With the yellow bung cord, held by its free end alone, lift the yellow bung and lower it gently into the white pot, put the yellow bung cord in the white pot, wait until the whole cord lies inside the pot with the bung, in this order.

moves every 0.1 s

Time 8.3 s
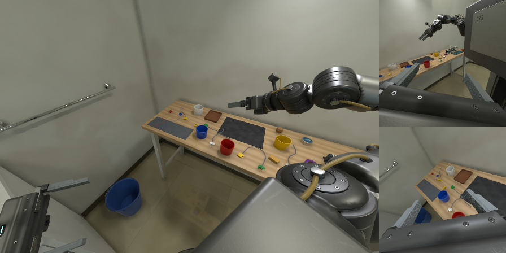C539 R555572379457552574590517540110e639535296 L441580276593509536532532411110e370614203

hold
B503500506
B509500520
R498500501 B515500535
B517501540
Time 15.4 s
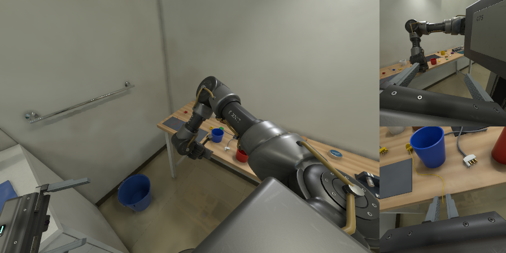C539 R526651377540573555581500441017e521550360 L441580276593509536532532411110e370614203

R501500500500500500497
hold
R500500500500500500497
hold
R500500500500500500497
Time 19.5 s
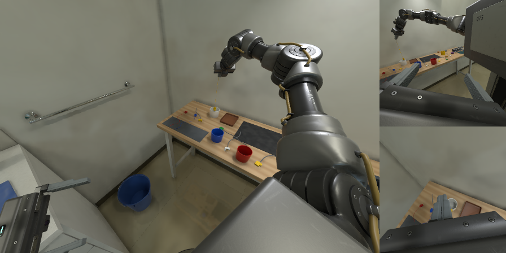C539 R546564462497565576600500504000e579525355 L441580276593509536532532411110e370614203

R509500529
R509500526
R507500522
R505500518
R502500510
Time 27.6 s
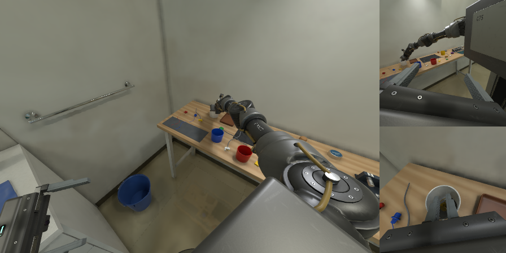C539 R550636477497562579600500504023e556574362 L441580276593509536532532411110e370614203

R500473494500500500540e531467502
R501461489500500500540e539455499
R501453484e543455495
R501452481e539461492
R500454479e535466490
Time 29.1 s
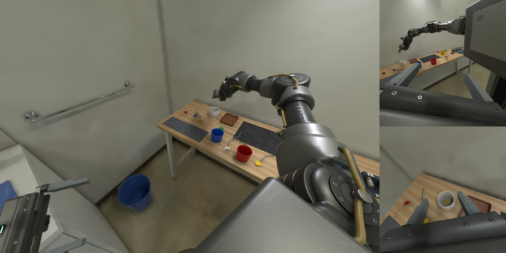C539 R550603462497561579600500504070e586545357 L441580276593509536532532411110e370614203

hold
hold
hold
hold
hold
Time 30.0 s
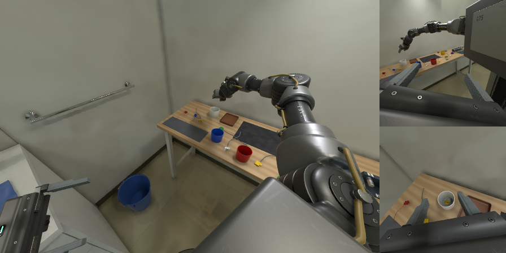C539 R550603462497562579600500504070e586545357 L441580276593509536532532411110e370614203

done
